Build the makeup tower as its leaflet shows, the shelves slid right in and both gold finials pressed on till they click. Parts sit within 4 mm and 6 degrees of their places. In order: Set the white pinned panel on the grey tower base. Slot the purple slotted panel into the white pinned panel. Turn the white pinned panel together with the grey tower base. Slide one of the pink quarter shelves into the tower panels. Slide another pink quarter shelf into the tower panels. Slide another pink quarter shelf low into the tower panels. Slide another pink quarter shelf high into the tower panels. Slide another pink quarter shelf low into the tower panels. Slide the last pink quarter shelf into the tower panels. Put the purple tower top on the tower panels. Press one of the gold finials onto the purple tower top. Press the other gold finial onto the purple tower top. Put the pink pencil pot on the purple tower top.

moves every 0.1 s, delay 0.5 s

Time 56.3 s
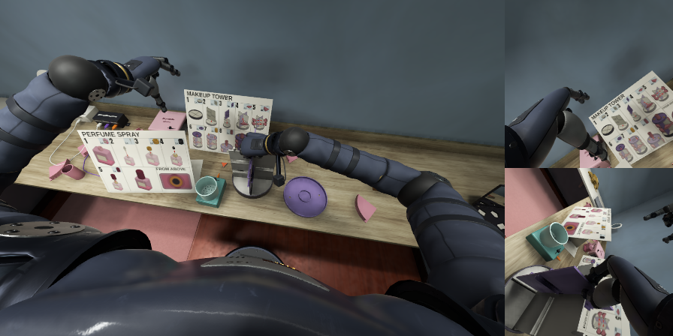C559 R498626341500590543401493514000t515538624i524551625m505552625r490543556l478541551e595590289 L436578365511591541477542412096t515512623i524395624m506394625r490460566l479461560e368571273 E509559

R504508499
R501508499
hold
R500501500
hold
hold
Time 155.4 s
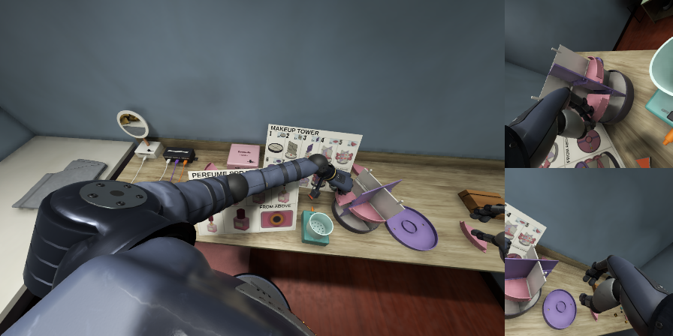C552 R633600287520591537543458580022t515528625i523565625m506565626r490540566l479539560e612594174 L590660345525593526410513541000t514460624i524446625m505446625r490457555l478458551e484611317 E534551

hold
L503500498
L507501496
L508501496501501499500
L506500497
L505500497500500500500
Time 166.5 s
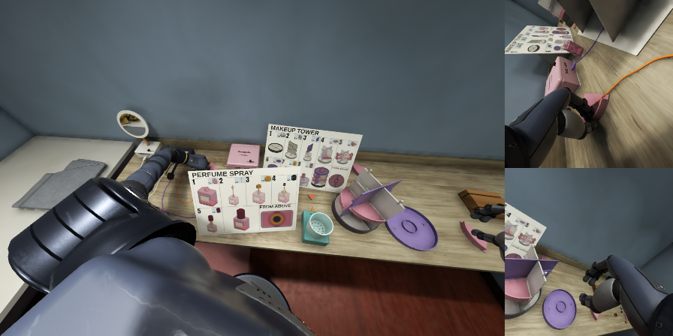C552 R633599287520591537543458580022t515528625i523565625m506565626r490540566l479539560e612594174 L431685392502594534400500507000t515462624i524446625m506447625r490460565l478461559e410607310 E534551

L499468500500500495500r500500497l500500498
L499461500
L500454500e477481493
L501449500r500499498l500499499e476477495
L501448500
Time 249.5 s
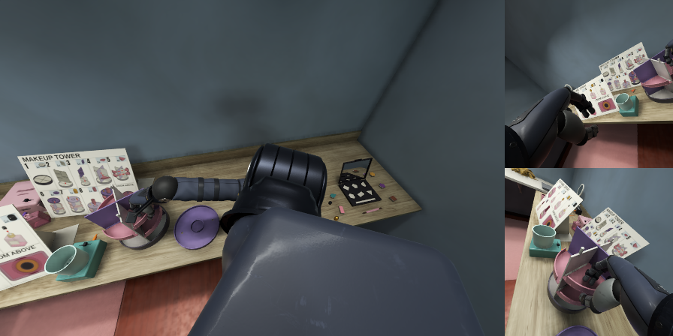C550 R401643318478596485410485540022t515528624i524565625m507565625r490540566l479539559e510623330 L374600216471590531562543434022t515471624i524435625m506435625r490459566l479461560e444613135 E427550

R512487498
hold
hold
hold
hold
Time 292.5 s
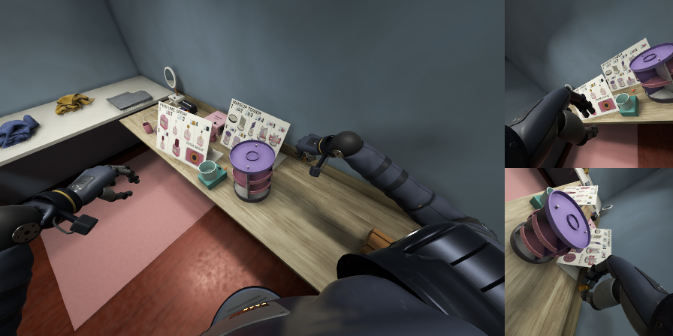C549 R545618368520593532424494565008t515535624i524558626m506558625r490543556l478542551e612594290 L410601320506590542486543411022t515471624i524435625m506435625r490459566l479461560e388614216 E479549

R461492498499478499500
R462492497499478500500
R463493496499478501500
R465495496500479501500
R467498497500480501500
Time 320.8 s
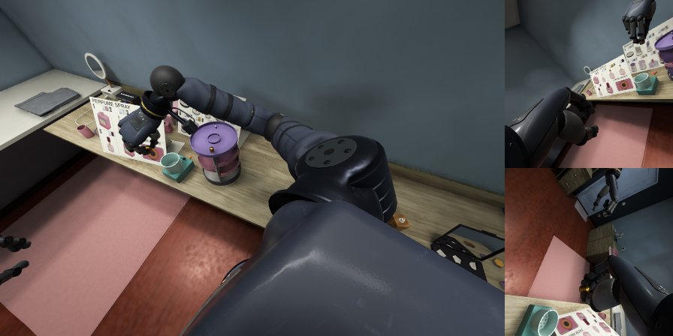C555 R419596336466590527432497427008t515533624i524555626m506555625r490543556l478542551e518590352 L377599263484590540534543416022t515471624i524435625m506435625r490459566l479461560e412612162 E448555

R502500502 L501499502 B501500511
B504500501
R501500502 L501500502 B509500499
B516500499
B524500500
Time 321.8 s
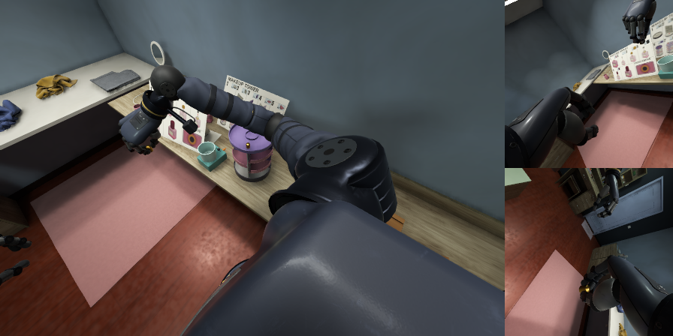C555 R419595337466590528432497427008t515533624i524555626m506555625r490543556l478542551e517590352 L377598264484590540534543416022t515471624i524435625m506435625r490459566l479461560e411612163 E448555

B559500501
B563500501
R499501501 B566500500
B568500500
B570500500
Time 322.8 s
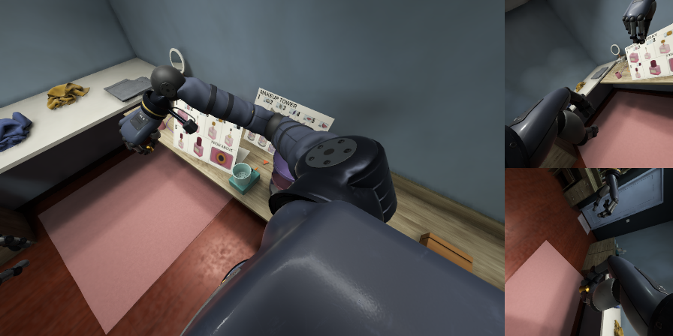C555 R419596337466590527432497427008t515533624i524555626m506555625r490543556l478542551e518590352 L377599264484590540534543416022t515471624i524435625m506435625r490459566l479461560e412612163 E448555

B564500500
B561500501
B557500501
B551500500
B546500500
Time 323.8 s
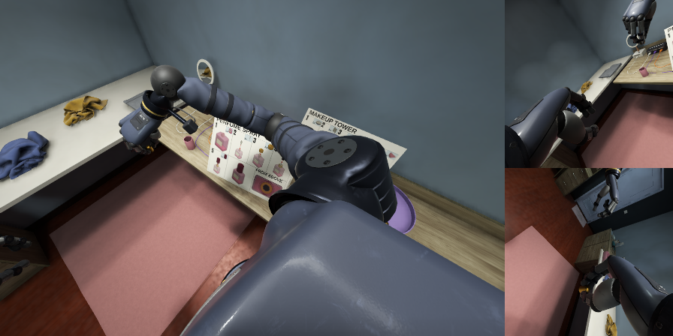C555 R420596337467590527432497427008t515533624i524555626m506555625r490543556l478542551e519590351 L377599264484591539534542416022t515471624i524435625m506435625r490459566l479461560e413612162 E448555

B506500500
B502500497
B500500491
B499500484
L500500501 B499500477
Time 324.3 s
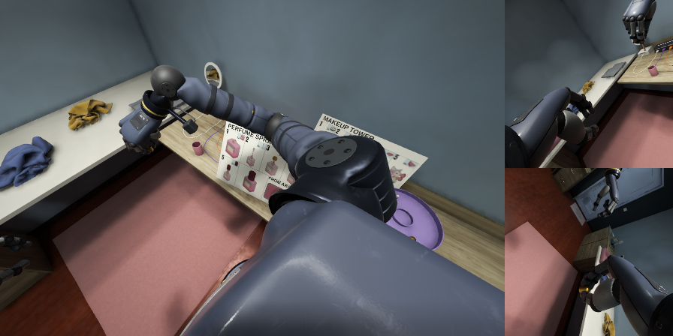C555 R420596337467590527432497427008t515533624i523555625m506555625r490543556l478542551e519590351 L377599264484591539534542416022t515471624i524435625m506435625r490459566l479461560e413612162 E448555

R501500501 L500500502 B500500470
R501500501 B500500464
R501500501 B500500458
B500500452
B500500446
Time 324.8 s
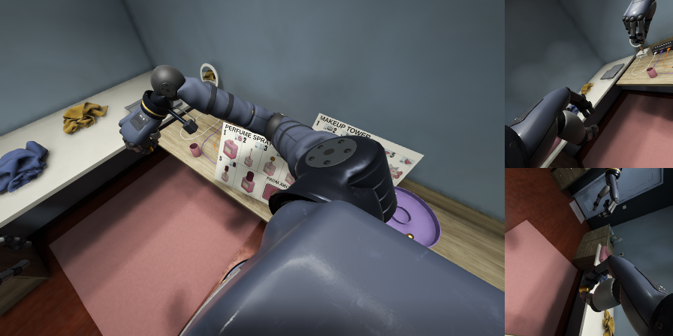C555 R420596337466590527432497427008t515533624i523555625m505555625r490543556l478542551e518590352 L377599264484590540534543416022t515471624i524435625m506435625r490459566l479461560e412612163 E448555

L501500501 B500500442
R501500501 B500500437
B500500432
B500500428
B500500425
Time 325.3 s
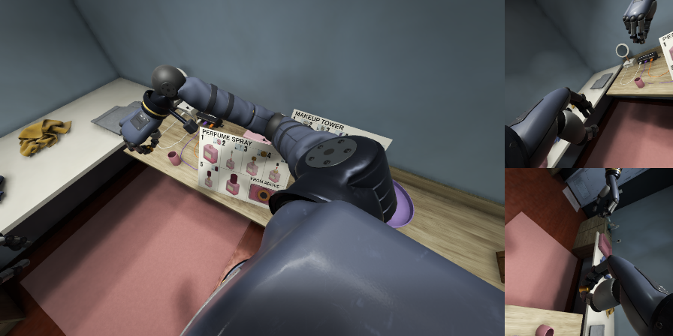C555 R420596337466590527432497427008t515533624i523555625m505555625r490543556l478542551e518590352 L377599264484590540534543416022t515471624i524435625m506435625r490459566l479461560e412612163 E448555

B500500423
B500500420
B500500418
R501500500 B500500417
L501499500 B500500417
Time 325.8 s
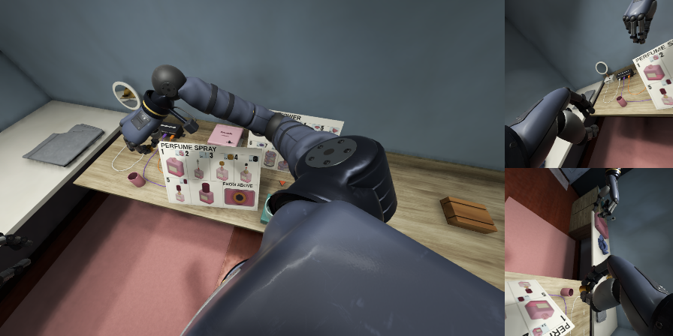C555 R420596337466590527432497427008t515533624i523555625m505555625r490543556l478542551e518590352 L377599264484590539534543416022t515471624i524435625m506435625r490459566l479461560e412612163 E448555

B500500416
B500500417
B500500418
L500500500 B500500420
B500500422
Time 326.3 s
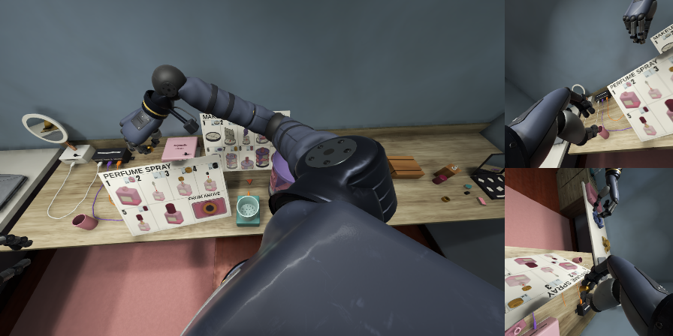C555 R420596337466590527432497427008t515533624i523555625m505555625r490543556l478542551e515590352 L377599264484590539534543416022t515471624i524435625m506435625r490459566l479461560e414612160 E448555

B500500425
B500500429
B500500433
Rt501520493 B500500438
L500500499 B500500442
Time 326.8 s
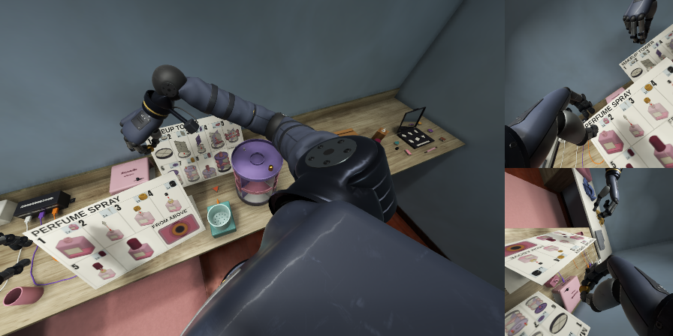C555 R420596337466590527432497427008t515533624i523555625m505555625r490543556l478542551e519590352 L377599264484590539534543416022t515471624i524435625m506435625r490459566l479461560e412612163 E448555

B500500447
R499499499 B500500453
L500500499 B500500460
B500500466
R500500499 B500500472
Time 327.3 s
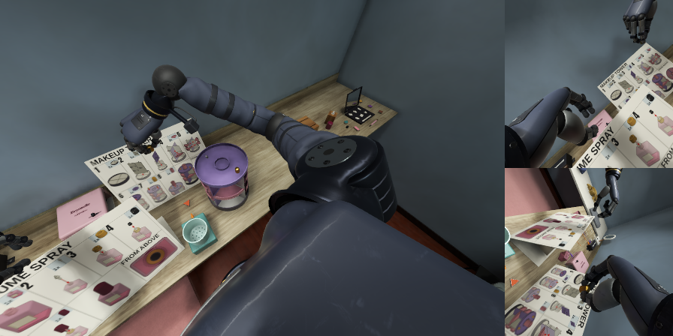C555 R420596337466590527432497427008t515533624i523555625m505555625r490543556l478542551e519590352 L377599264484590539534543416022t515471624i524435625m506435625r490459566l479461560e412612163 E448555

L500499499 B500500478
B500500485
R499500499 L500500498 B500500492
hold
L499500499
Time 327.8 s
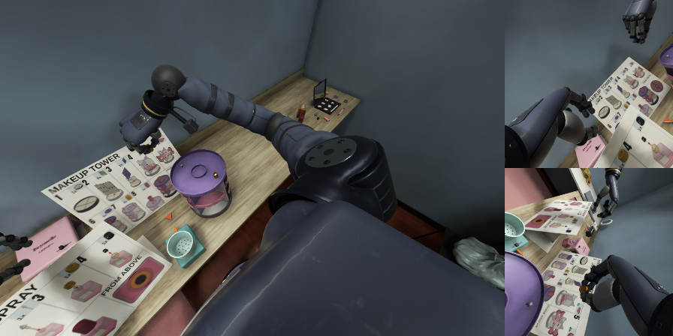C555 R420595337466590527432497427008t515533624i523555625m505555625r490543556l478542551e518590352 L377599264484590539534543416022t515471624i524435625m506435625r490459566l479461560e412612163 E448555

hold
hold
hold
R507510503497501497500
R513521505495502494500
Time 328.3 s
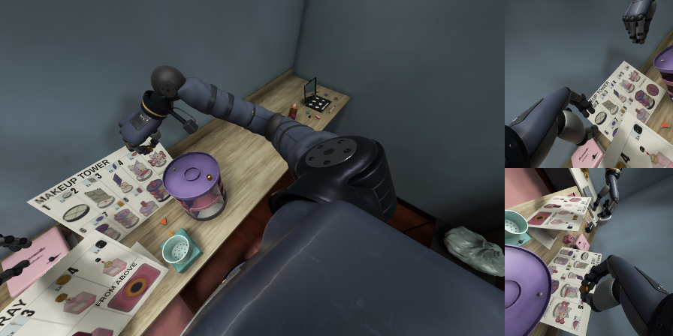C555 R420596337466590527432497427008t515533624i523555625m505555625r490543556l478542551e518590352 L377599264484590539534543416022t515471624i524435625m506435625r490459566l479461560e412612163 E448555

R515528507494503493500
R513531506495502494500
R508532504497501496500
R503531501
R500525500
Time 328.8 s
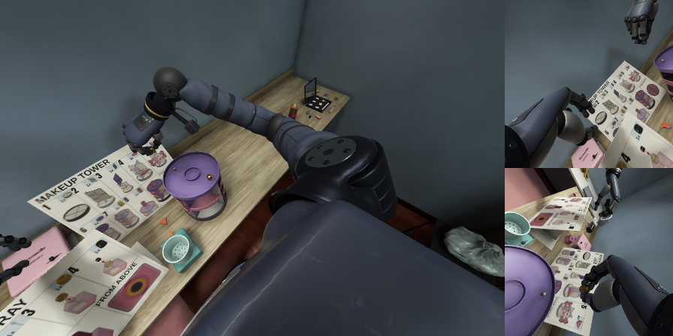C555 R423600338471593524430497428008t515533624i523555625m505555625r490543556l478542551e521591352 L377599264484590540534543416022t515471624i524435625m506435625r490459566l479461560e412612163 E448555

R500517499
R500509499
hold
hold
Rt500520493
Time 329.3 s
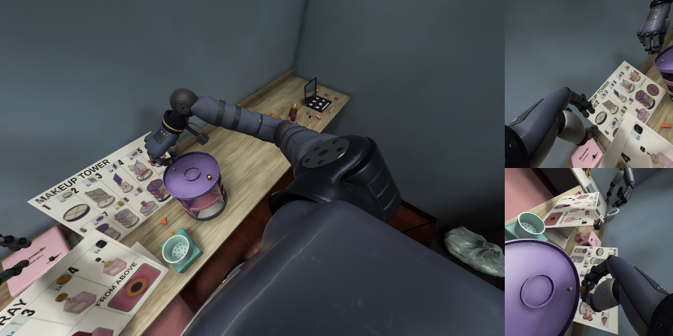C555 R426616339477595520429498430008t515533624i523555625m505555625r490543556l478542551e527596349 L377599264484590539534543416022t515471624i524435625m506435625r490459566l479461560e412612163 E448555

hold
hold
R501501500
R501503499
R502505499
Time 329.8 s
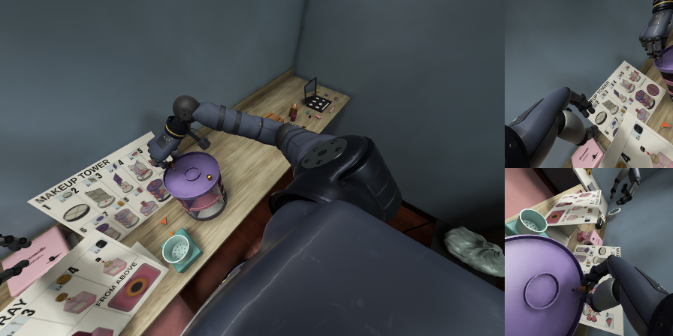C555 R426619339477595520429498430008t514533624i523555625m505555625r490543556l478542551e527597349 L377599264484590539534543416022t515471624i524435625m506435625r490459566l479461560e412612163 E448555

R502505498499500500500
R501505499
R501505500
R500505500
R500505500
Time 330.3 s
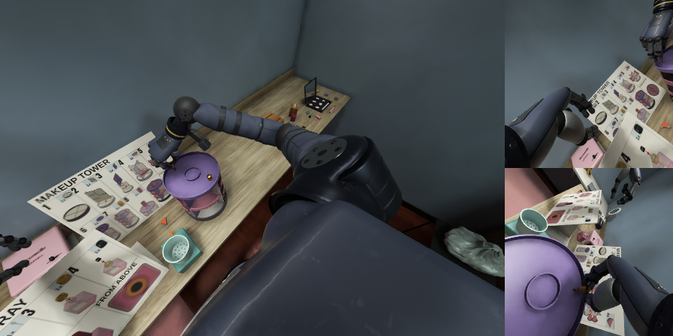C555 R427620339477595520429498430008t514533624i523555625m505555625r490543556l478542551e528598348 L377599264484590539534543416022t515471624i524435625m506435625r490459566l479461560e412612163 E448555

R500504499
R500502499
hold
R500500500
hold
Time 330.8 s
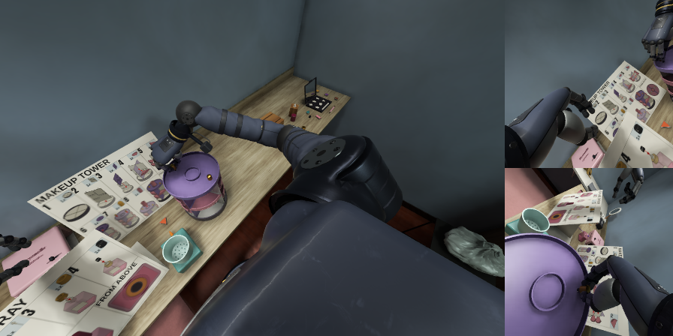C555 R427623339477595520429497430008t514533624i523555625m505555625r490543556l478542551e529598348 L377599264484590539534543416022t515471624i524435625m506435625r490459566l479461560e412612163 E448555

R500501500
R500503500
R500505500
R500505500
R500506500
R500508500
R500509500
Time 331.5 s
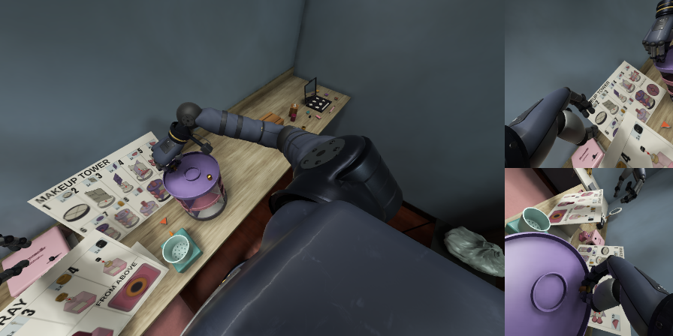C555 R427624339477595519429497430008t514533624i523555625m505555625r490543556l478542551e529599347 L377599264484590539534543416022t515471624i524435625m506435625r490459566l479461560e412612163 E448555

R500508500500500499500
Rt503520493i499491496m500489494
hold
hold
R501506501
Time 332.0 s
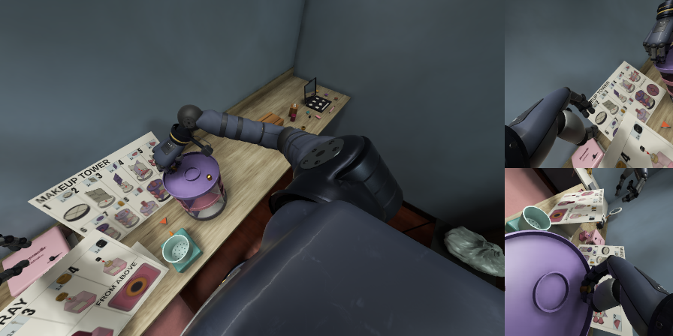C555 R426625339476595520429497430007t512533624i523554625m505556625r490543556l478542551e529600347 L377599264484590540534543416022t515471624i524435625m506435625r490459566l479461560e412612163 E448555

R501505501
R500505503t504520493
R500505504
hold
hold
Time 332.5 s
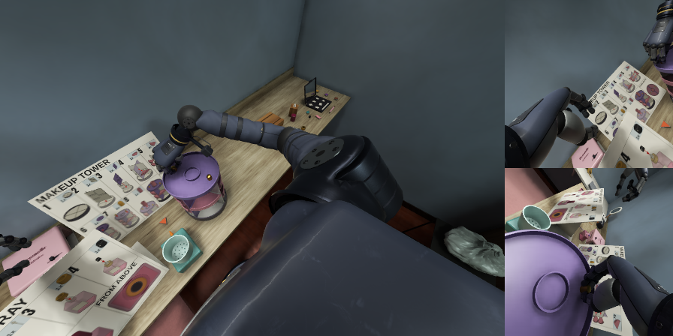C555 R427625339477595520429497430007t513533624i524554624m505556625r490543556l478542551e529599347 L377599264484590540534543416022t515471624i524435625m506435625r490459566l479461560e412612163 E448555

hold
E507499
E527499
Rt505520493i497490497 E556498
E589498
E617497
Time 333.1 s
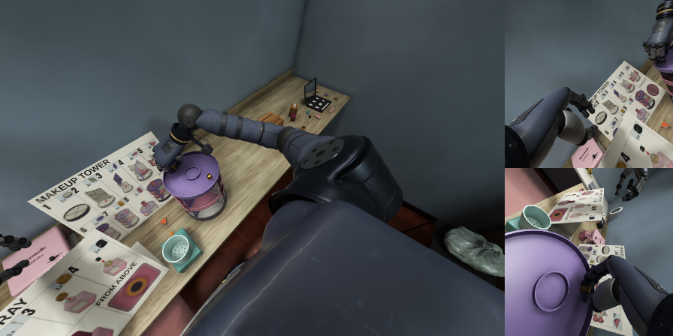C555 R427625340477595520429497430007t513533624i524554625m505556625r490543556l478542551e529599347 L377599264484590540534543416022t515471624i524435625m506435625r490459566l479461560e412612163 E448555

E638497
E648496
E647496
E634496
E612497
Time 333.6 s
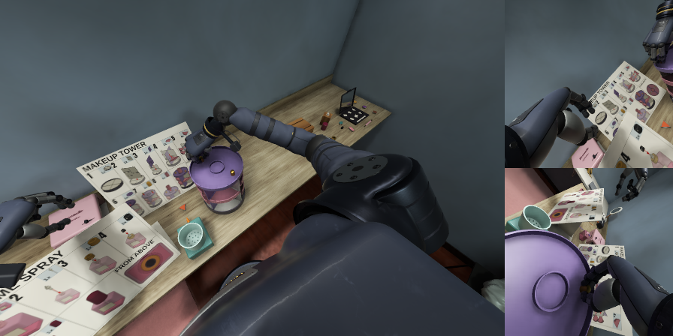C554 R475625359487595527407497464007t514533624i523554626m505556625r490543556l478542551e572599326 L399599309501590543498543410022t515471624i524435625m506435625r490459566l479461560e391612203 E471554

E582498
hold
hold
hold
hold
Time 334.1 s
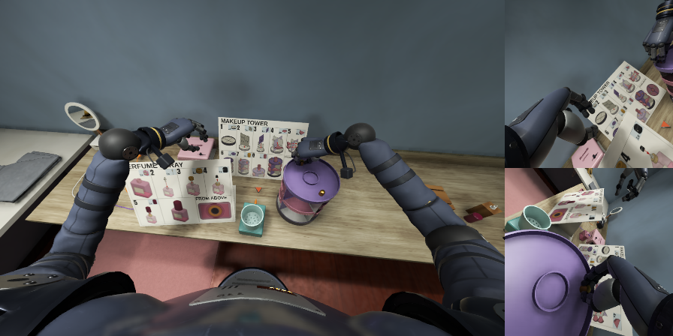C553 R565626342508595529406497535007t514533624i523554626m505556625r490543556l478542551e615600253 L476599356529590531438543434022t515471624i524435625m506435625r490459566l479461560e399612282 E513553

hold
hold
hold
R501501501500500500500
hold
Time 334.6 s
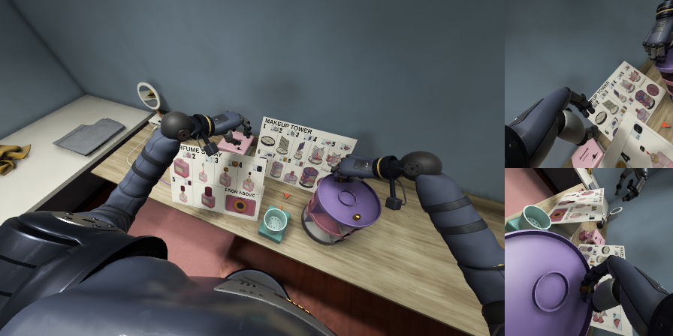C553 R578626334512595528411497546007t514533624i523554626m505556625r490543556l478542551e617600239 L490599357533590528431543442022t515471624i524435625m506435625r490459566l479461560e405612293 E520553

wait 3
R500500500
hold
Rt505521493i498489495
hold
Rt503515495i498492496m500492496 L498500500t500506501i500494501m500494500
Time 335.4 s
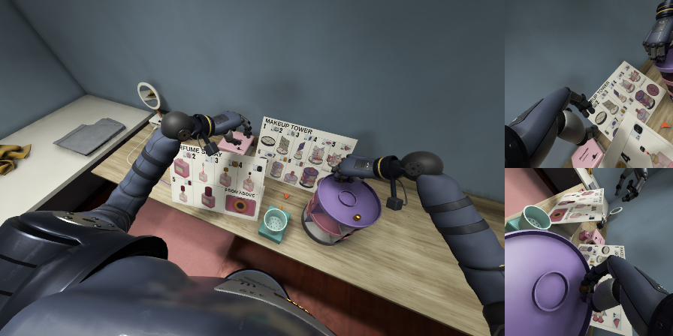C553 R578625334512595528411497546007t514533624i523555626m505556625r490543556l478542551e617600239 L490599357533590528431543442022t515471624i524435625m506435625r490459566l479461560e405612293 E520553

Rt501504499i499498499m500498499 L489501502501499502500t500514501i500486501m500486500
Rt500499500i499501500m500501500 L477502505502498503500t500522500i500478500m500479500
Rt500497500i499502500m500502500 L466503507502497505500t500521500i500480500m500480500
Rt500497500i500503500m500503500 L458504509503496506500
Rt500496500i500505500m500505500r500500501 L454504510504495507500
Rt500492500i500513500m500511500r500497503l500499501 L452504511503495507500e478489480
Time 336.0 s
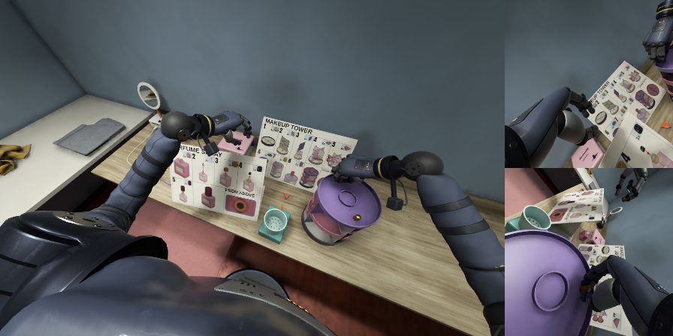C553 R577625333512595528411497546008t515533624i524555625m506556626r490543556l478542551e617600239 L488599358531591528431542441033t515477625i524429626m506429626r490459566l479461560e403612292 E520553

Rt500494500i500511500m500509500r500498506l501498505 L452504511503495507500e482491480
R500498500t501498500i500506500r500499504l501499504 L452504511503495507500e484491480
R500492501m501502500r500500503l501499506 L451504510503496508500e486491481
R500484501r500500502 L451504510503496508500
R500477500499500500500l500499504 L451505510502495507500
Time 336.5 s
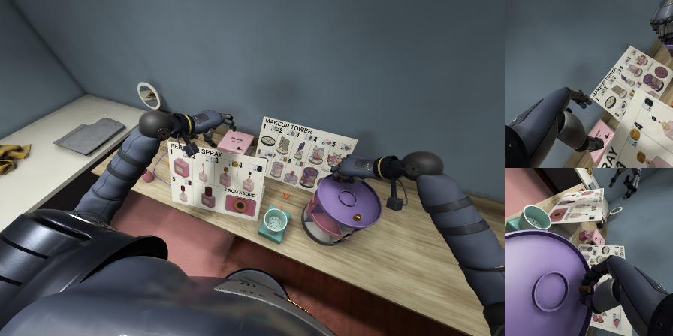C553 R578625333512595528411497546017t514528624i523560625m506561626r490543556l478542551e617600239 L468601362520591535431539439073t515498625i524409626m506409626r490459566l479461560e390605282 E520553

R500472499499501501500r500500502l500500502 L451504509501495507500
R496467493499502504500r500500502 L451504508500495507500
R492467486499504508500r500500502 L451504507500495508500
R487476478499506513500r500500502 L451504506499495507500
R484486473498508518500r500500502 L451503505498495507500
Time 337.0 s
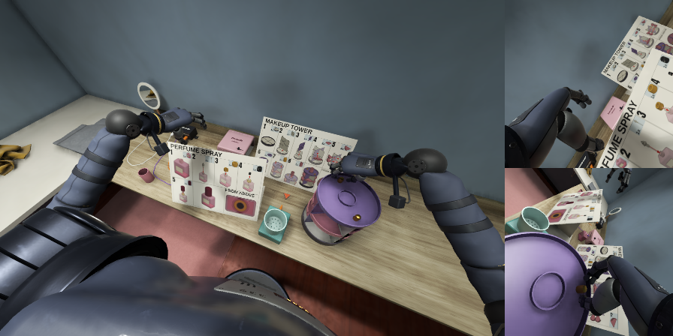C553 R577621334511595528411497546029t515525624i523568625m506569626r490540562l479539558e618597241 L440603368505591541431533435074t515498625i524409626m506409626r490459566l479461560e383601272 E520553

R484490473499509519500 L451503504497495507500
R485490474500509518500 L450504504496495506500
R487492478500507516500 L450504504496495506500
R490493483501506514500 L450504503496495507500
R493495488501505510500 L450504503496495507500
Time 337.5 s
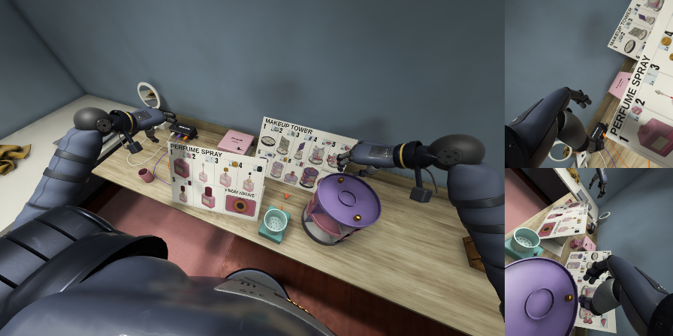C553 R572605325495597526418482554029t515525624i523568625m507569626r490540565l478539559e621596235 L409606373488591540434523428074t515498625i524409626m506409625r490459566l479461560e380597267 E520553

R496498492500503507500 L451506504496495506500
R498499496 L454514504496495505500
R500500499500500501500 L458522504496496505500
L469534503497497504500
L480544502499498503500
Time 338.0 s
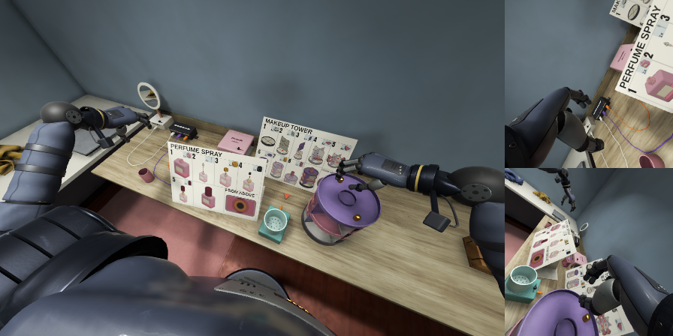C553 R564600314473592529434460564029t515525624i523568625m507569626r490540566l479539559e621599220 L381608374474591531439510421074t515498625i524409626m506409625r490459566l479461560e376592268 E520553

R500500500 L491550500500499502500
L498550499
L500549500
L501548500
L501545500
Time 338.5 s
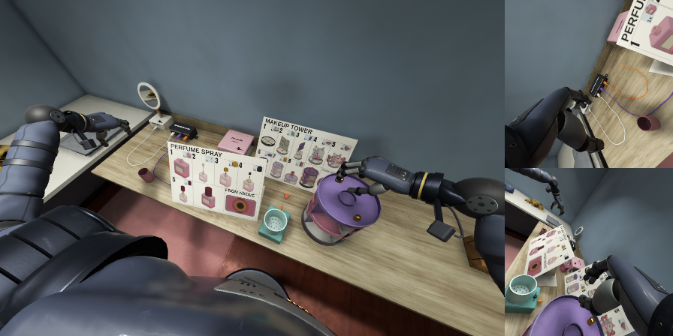C553 R564600313470591529436458564029t515525624i523568625m507569626r490540566l479539559e621599217 L362620375466591524444501417074t515498625i524409626m506409625r490459566l479461560e376592270 E520553

L500539500
L500530500
L501521499
L501510500
hold
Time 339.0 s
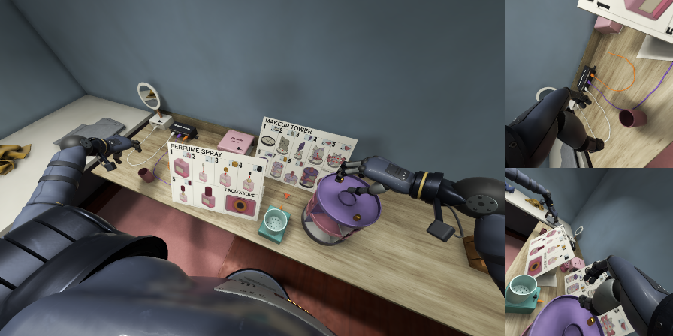C553 R564600313470591529436458564029t515525624i523568625m507569626r490540566l479539559e621599218 L360650375465591524444500417074t515498625i524409626m506409625r490459566l479461560e382601270 E520553

hold
L500501499
L501508496
L503516494
L503519495
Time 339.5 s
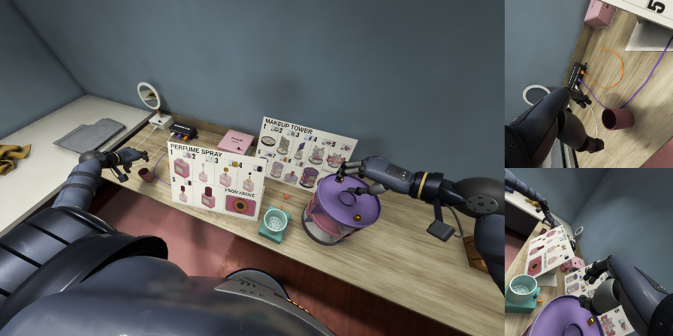C553 R564600313470591529436458564029t515525624i523568625m507569626r490540566l479539559e621599218 L360660375465591524444500417074t515498625i524409626m506409625r490459566l479461560e385604271 E520553

L501518497
L501518499
L500517499
L500515500
L500512500
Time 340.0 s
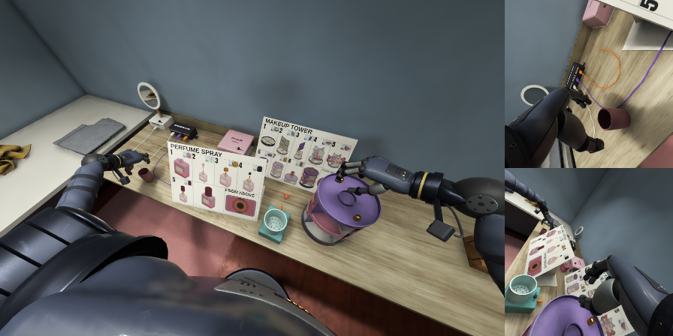C553 R564600313470591529436458564029t515525624i523568625m507569626r490540566l479539559e621599218 L361664374465591524444500417074t515498625i524409626m506409625r490459566l479461560e387606271 E520553

L500507499499500500500
hold
L500499500
hold
Lt500498500i500502500m500504500
